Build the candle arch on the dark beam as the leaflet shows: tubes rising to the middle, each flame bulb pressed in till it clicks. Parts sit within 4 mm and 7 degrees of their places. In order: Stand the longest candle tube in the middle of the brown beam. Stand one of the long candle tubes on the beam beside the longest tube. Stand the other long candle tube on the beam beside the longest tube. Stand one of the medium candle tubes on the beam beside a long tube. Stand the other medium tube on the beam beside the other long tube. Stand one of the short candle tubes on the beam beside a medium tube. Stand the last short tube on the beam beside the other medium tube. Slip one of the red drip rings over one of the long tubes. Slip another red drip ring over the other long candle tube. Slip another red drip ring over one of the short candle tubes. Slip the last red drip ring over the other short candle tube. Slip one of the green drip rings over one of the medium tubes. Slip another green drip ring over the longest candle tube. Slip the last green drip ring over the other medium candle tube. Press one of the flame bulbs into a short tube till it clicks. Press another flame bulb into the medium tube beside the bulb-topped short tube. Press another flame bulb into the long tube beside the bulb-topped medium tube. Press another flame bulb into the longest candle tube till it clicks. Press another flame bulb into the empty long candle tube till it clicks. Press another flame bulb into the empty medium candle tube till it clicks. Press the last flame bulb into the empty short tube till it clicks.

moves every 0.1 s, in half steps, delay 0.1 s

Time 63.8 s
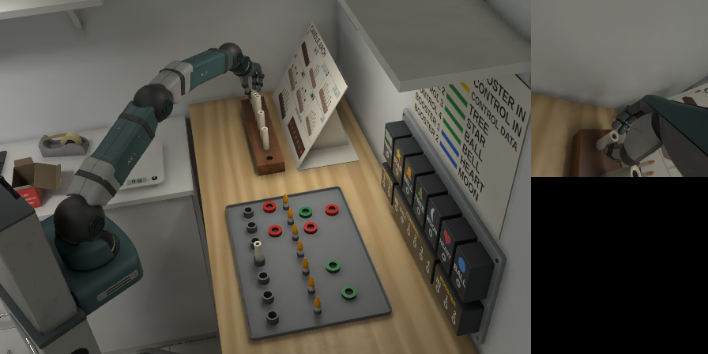C539 R472753678504600506550493586027t515526624i524568625m507568625e414697572

R501414460500504500500
R502424436500506500500
R503440414498506502500
R502454402498508502500
R503470396498510502500
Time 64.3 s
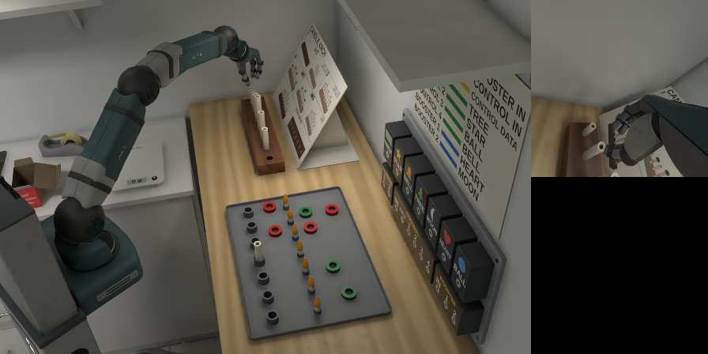C539 R472737661504600506555493584027t515526624i524568625m507568625e410674558

R503478392498510502500
R506486390498510502500
R506492388498510502500
R506496386496512501500
R504500388496512501500
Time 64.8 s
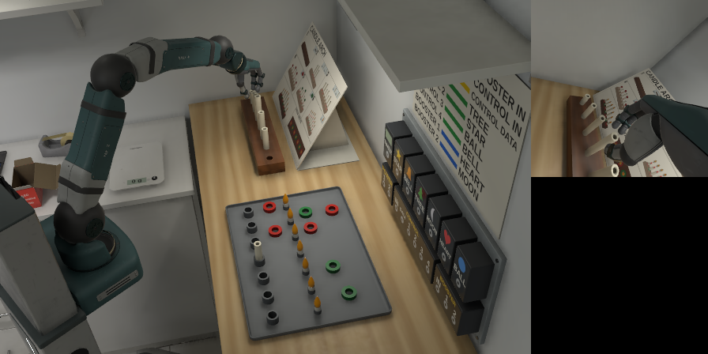C539 R473734632504600505563494578027t515526624i524568625m507568625e402658539

R506504388498514502500
R508506388498516502500
R508506388498516502500
R506508388496516501500
R506512388496516501500
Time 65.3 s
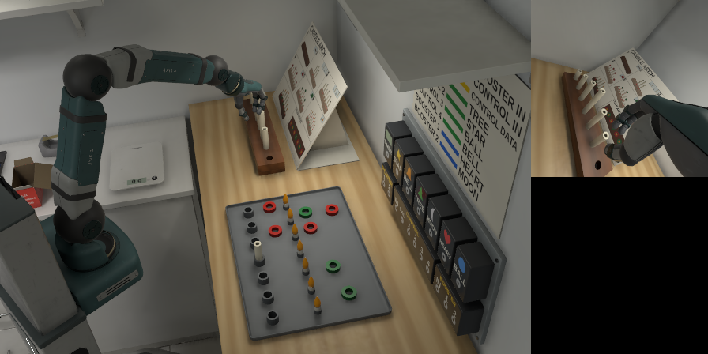C539 R473735604503600504573495569027t515526624i524568625m507568625e394650523

R506514386498518502500
R508514386498520502500
R508514386498520502500
R508516386498520502500
R508518386498522502500
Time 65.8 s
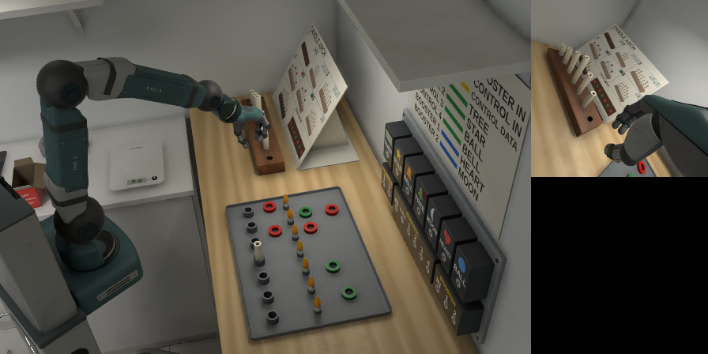C539 R474739572503600502585496553027t515526624i524568625m507568625e385646511

R508518386498524504500
R508518384498524504500
R508520384498526502500
R508522384498526502500
R508522384498528502500
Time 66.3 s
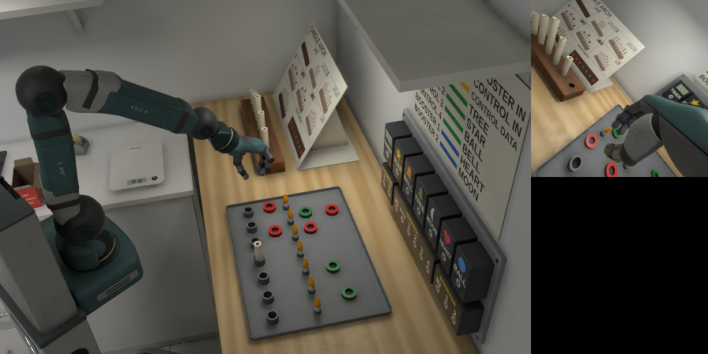C539 R474744544501600501594499533027t515526624i524568625m507568625e378645505

R508524384498528502500
R508526384498528502500
R508526384498530502500
R508530384498530500500
R505532392498528500500
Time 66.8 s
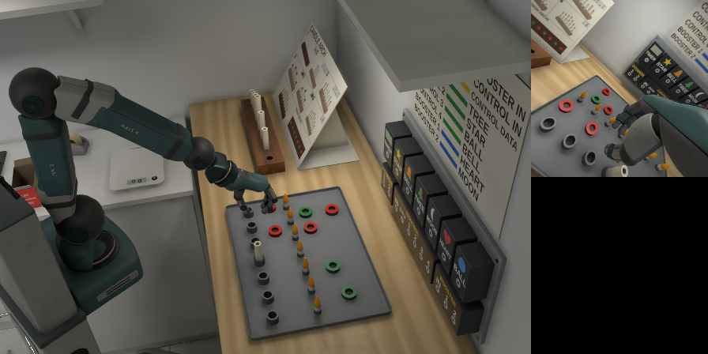C539 R476750519500600501600500510027t515526624i524568625m507568625e377645504

R504532418498520500500
R505528446498512502500
R504518470498506500500
R502506484
hold
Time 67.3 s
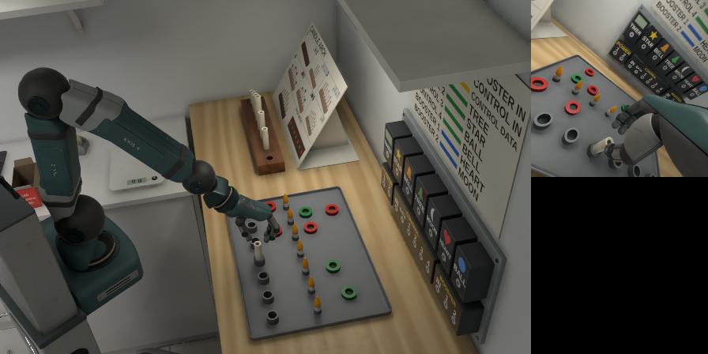C539 R476756507500600500600500499027t515526624i524568625m507568625e381645504

hold
hold
hold
R500518500
R500538498t500505500i500494500m500495500
R500548498t500502500i500497500m500499500
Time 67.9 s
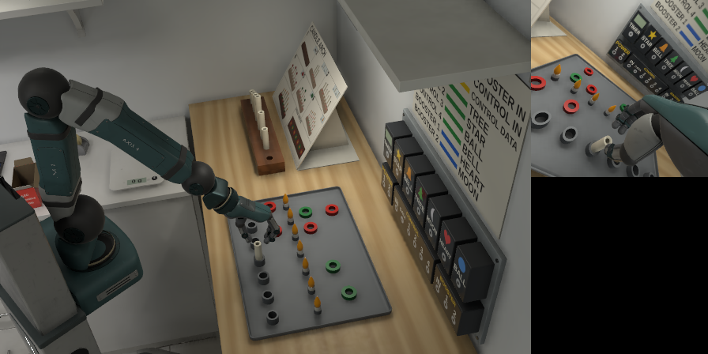C539 R476758507500600500600500499027t515526624i524568625m507568625e384646504

R500542500i500499500
R500526500t500503501i500495500m500496501
R500510500t500503500m500492500
Rt500504500i500494500m500495500
Rt500505500i500495500m500495500
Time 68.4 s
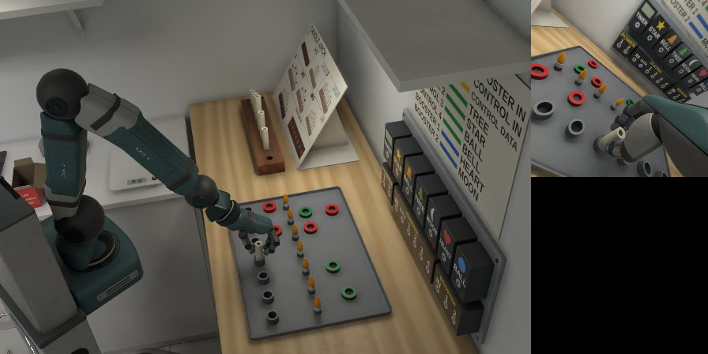C539 R476766506500600500600500499015t515531625i524561626m507560625e390646504

R500496500t500501500i500499500m499500500
R500482500t500501499
R500466502t501501499i499499499m500501500
R501458510500498500500t501503499i499496499m501498500
R503460525500494502500
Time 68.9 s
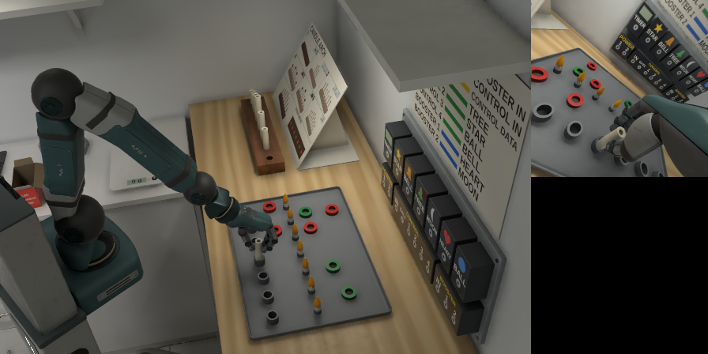C539 R476761507501600500600499499013t515531624i524560626m506560625e384646504

R505464555500486502500
R508466584500478500500
R507472604500472500500
R508476612500470500500
R508480616502472500500
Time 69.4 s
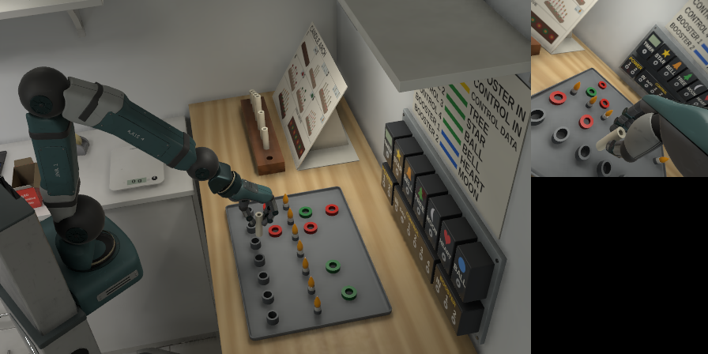C539 R478752527500600499598500520012t515531624i524559626m507558625e382645505

R508484618502474500500
R508486618502474500500
R508488618502474500500
R507490620502474500500
R507492620502476500500
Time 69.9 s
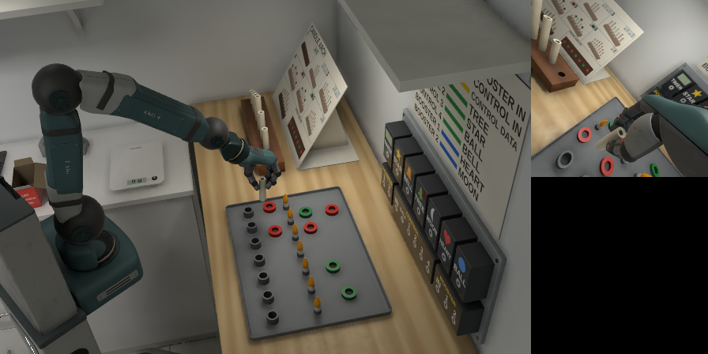C539 R480748553500600499592500540012t515531624i524559626m507558625e389647511

R507494620502478500500
R505498620502478500500
R505500620502480500500
R506504618502480500500
R506510614502482498500
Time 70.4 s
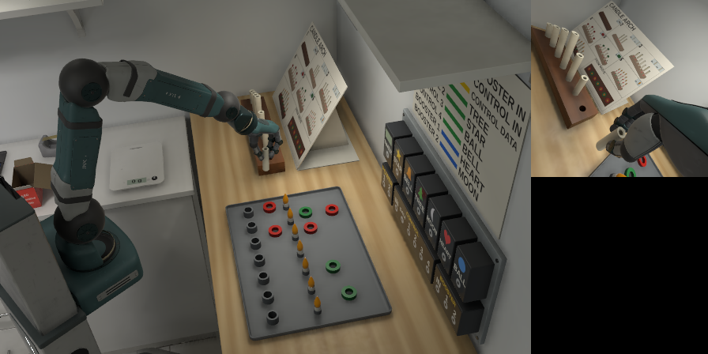C539 R483747585500600499581501558012t515531624i524559626m507558625e399651522

R505518603502484498500
R503524575502490500500
R501526544502494500500
R498518520
hold
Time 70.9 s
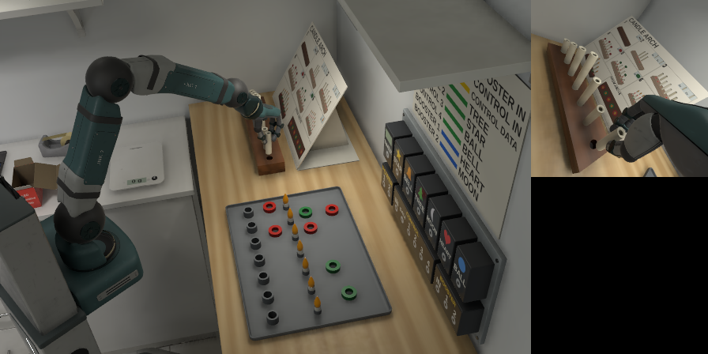C539 R484752602500600500576500565012t515531624i524559626m507558625e406656531

R498502502
hold
R500502502
R502510502
R504520502
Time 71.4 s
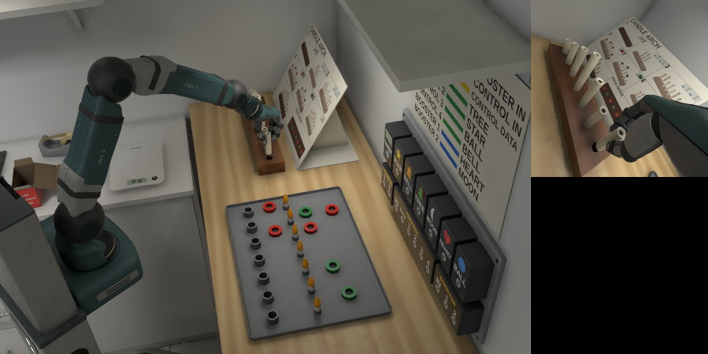C539 R484753602500600500576500565012t515531624i524559626m507558625e406656531

R504526502
R500524500
R500522498
R500520496
R500512496
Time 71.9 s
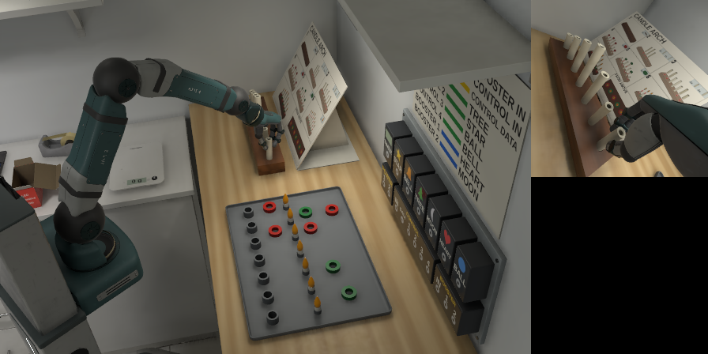C539 R484759602500600500576500565012t515531624i524559626m507558625e409658533

hold
R500500498500500500500
hold
hold
hold
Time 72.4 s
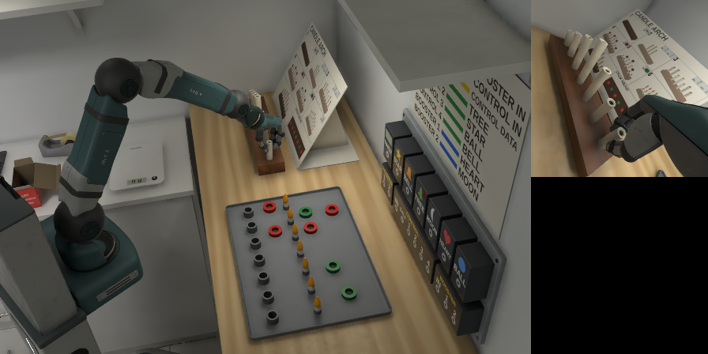C539 R485760602500600500576500565012t515531624i524559626m507558625e409658533

R500512500
R500522500t501502500i500498500
R500518500t500501500i500499500
Rt500499500i500501500m500501500
Rt500497500i500504500m500504500
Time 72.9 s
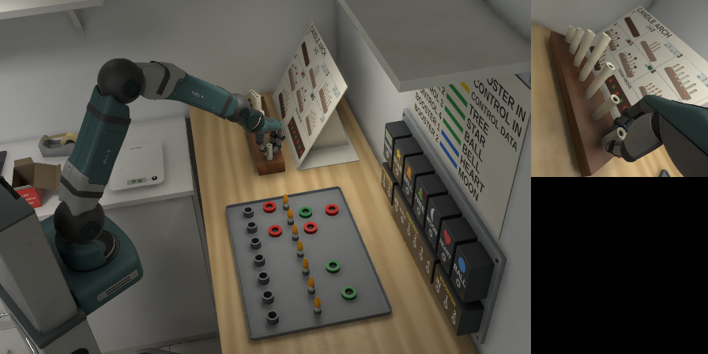C539 R484763602500600500576500565013t515530625i524559626m507558625e410659534

Rt500496500i500505500m500505500
hold
Rt500501500i500504500m500504500
Ri500502499
R500496500t500498500i500504499m500505500
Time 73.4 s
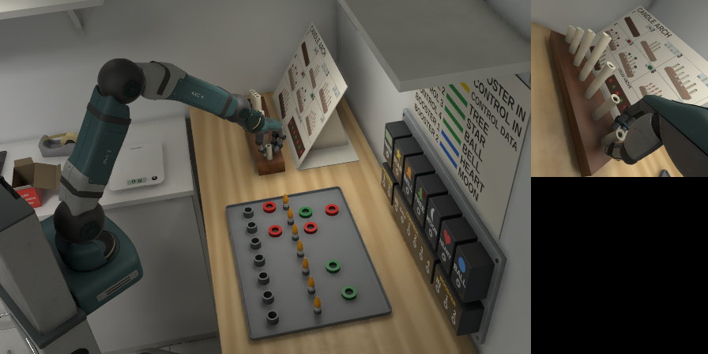C539 R485763602500600500576500565021t515528625i524565626m507564625e410659534

R500480500
R500462498
R503454492500502500500
R506456483500504500500t500495500i500505500m500505500
R518464454500510500500t500491500i500509500m500510500
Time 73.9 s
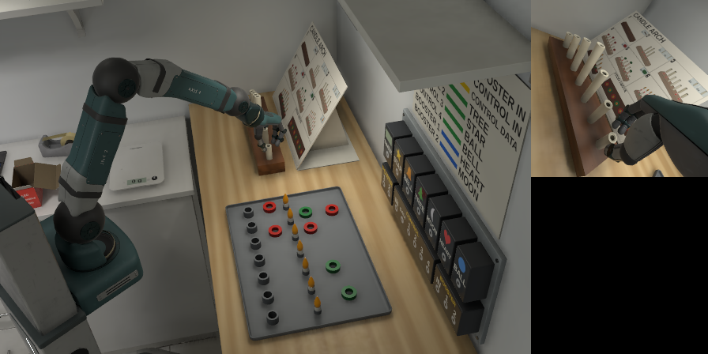C539 R485755601500600500577500564028t515525625i524568625m507568625e407656531

R527472425500516500500
R534484403500520500500
R539492394500522500500
R542498390498522500500
R542504388498522502500
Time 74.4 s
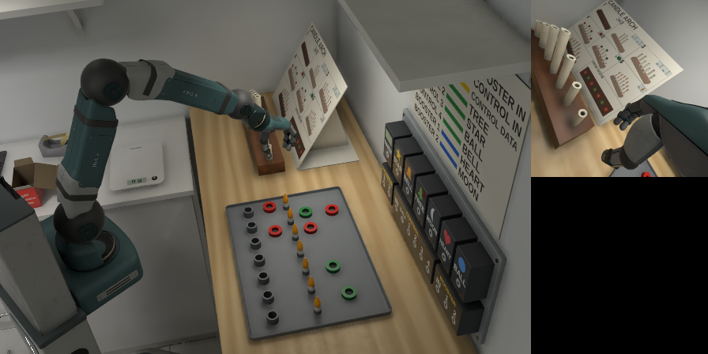C539 R494750577500600501587499549046t515516625i524577625m507578625e405652521

R542508388498524500500
R542512388500524500500
R542514388500524500500
R540520388498522500500
R540526392498522500500
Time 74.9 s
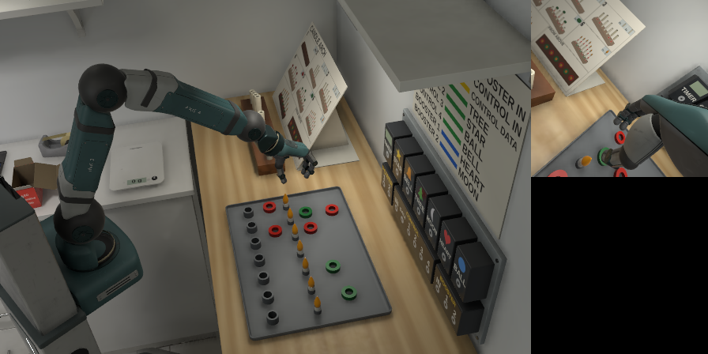C539 R503753552500600501595500531046t515516625i524577625m507578625e407652514

R537532400500520500500
R527534427500514500500
R515532458498508500500
R507520479
hold
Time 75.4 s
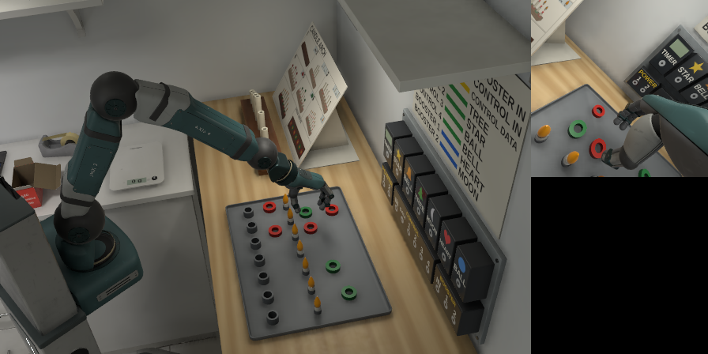C539 R509761534500600500598500519046t515516625i524577625m507578625e413655511

hold
hold
hold
hold
R502516500
R502534502t501502500
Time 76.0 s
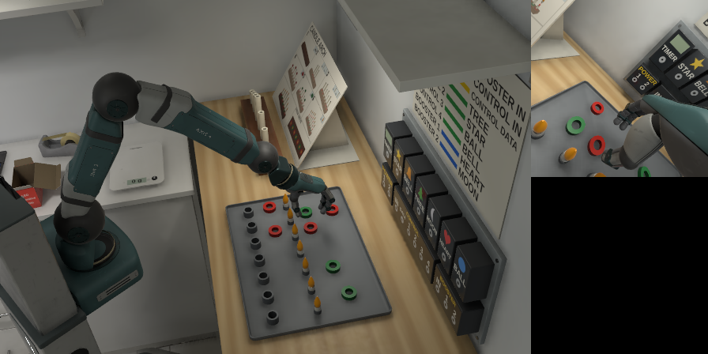C539 R510762533500600500598500519046t515516625i524577625m507578625e414655511

R502550502i500499500m499498500
R502556502t500507500i500495500m499494500
R500554500i500489500m500489500
R500544500t500505500i500496500m500495500
R498524500t500505500i500495500m500495500
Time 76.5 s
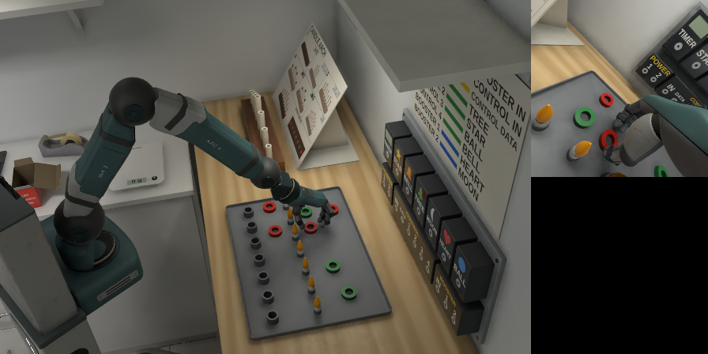C539 R510776534500600500598500519031t515523625i524570625m506569625e422660513

Rt500502500i499500500m500499500
Rt501506499i499497500m500497499
Rt501508498i499495499m500496499
R500500500t501509498
R500484500t501511498i500493499m500495499
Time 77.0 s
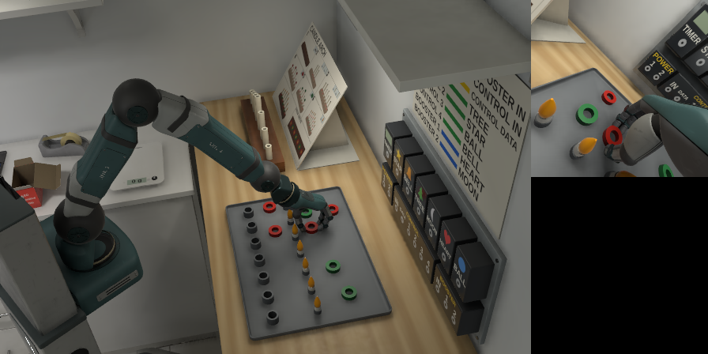C539 R510776534500600500598500519027t515525624i524569625m506567625e422660513

R499464506t501509498i500494499m500496499
R493446525500494498500t501507499i500495499m500497499
R486438549500490496500
R477440574500484496500
R473444591502480496500
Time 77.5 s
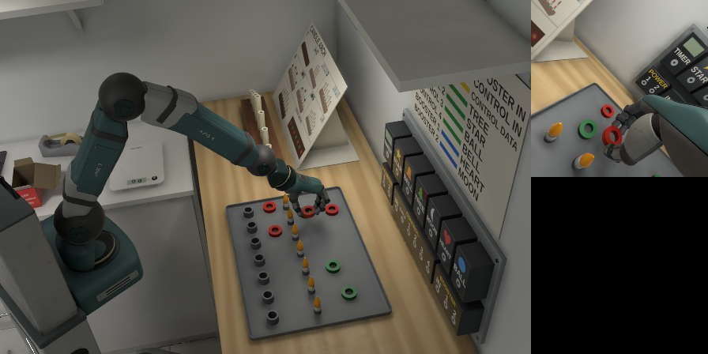C539 R506762545502600500596498528027t515525625i524568625m506566625e413655514

R471448601503480494500
R469452603503478494500t501509498
R467454605503478494500t501510498i499495499m500497499
R467456607505478493500t501511498i499494499m500496499
R466456609505478493500
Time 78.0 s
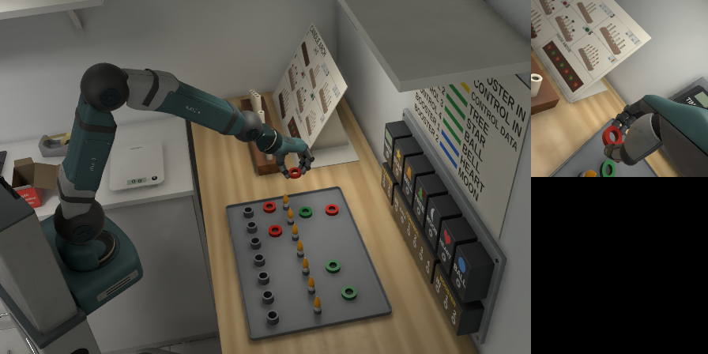C539 R500750569508600503590492544027t515525624i524568626m506566625e405652519

R466460609505478495500
R466462609505480495500t501509497
R466462609505480493500t501508498i499495499m500497499
R466464609507480493500t501507498
R464466610507480495500t501509498i499494498
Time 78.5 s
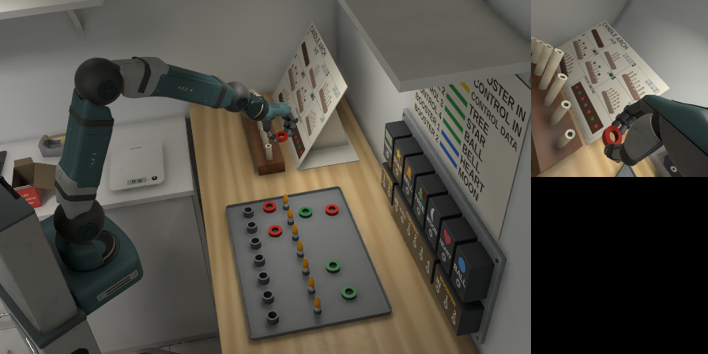C539 R492740596513599509579485559027t515525624i524568626m507567625e402652524

R464468610507480495500t501510498m500496498
R466468609507480493500
R464470608507482495500
R464472610507482495500
R464476610507482495500
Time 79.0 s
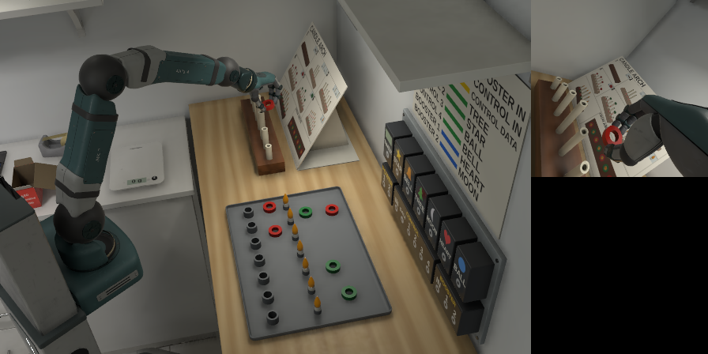C539 R483731627516597516565477572027t515525624i524568625m507566625e402655533

R466480611507484495500
R466488609507484495500
R468498599506486497500
R475510571504490497500
R487516543504494499500
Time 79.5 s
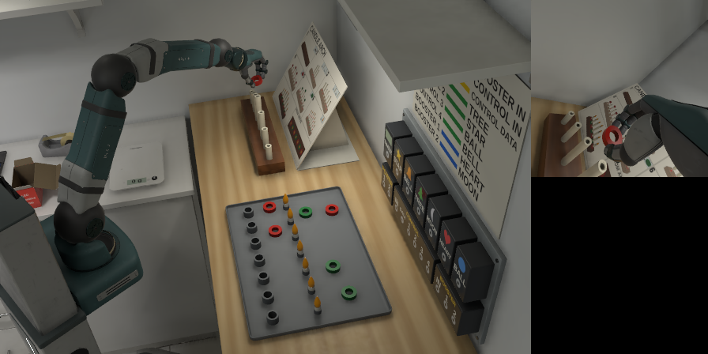C539 R476730650517596522556473578027t515525624i524568625m507566625e404662545

R494514519
Rt500507499i499496499m500498500
hold
hold
R498512498
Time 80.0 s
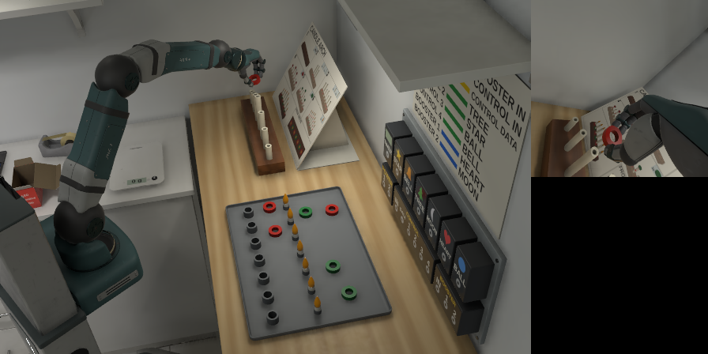C539 R475731652517596523555471578027t515525624i524568625m507567625e405663547

R498524498
R497534496500502502500
R497538496502502502500
R499536496
R498530498
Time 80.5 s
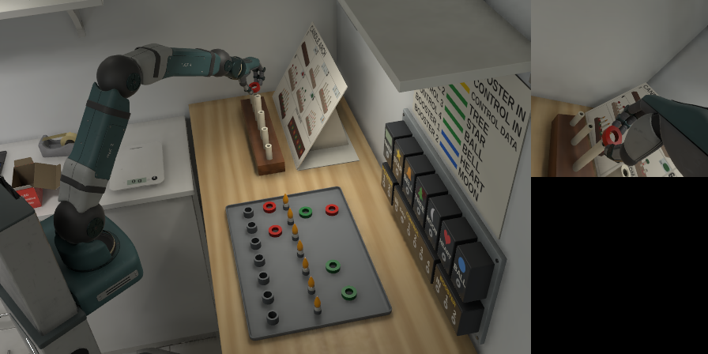C539 R474740651516596524556471578027t515525624i524568625m507567625e406664548

R500520498
R500512500
R505504505
R507502511
R507504509496500503500
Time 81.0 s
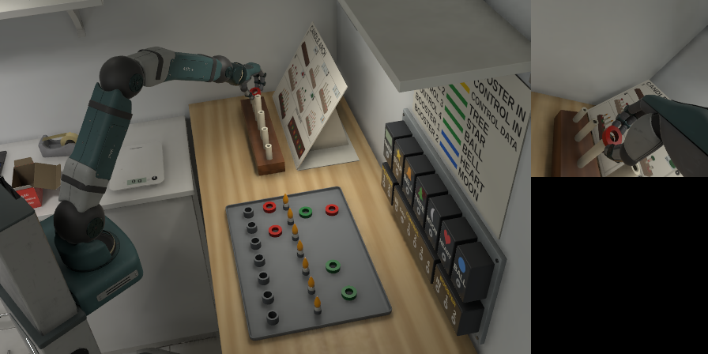C539 R475743653516596524556471578027t515525624i524568625m507567625e407666549

R504506502493500505500
R502506500491500507500
R500506500491500507500
R500502500493500505500
hold
